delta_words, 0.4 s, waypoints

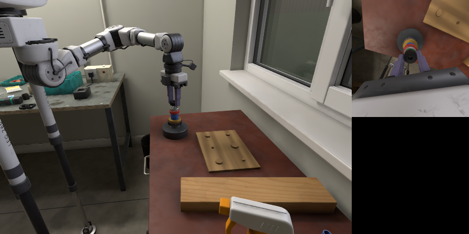R -15 301 773, 0 100 -1, 62 0 -79, 33. Base. Camera 450, -1 43 90, 100 3 0

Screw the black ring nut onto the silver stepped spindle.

R down 7 close 33
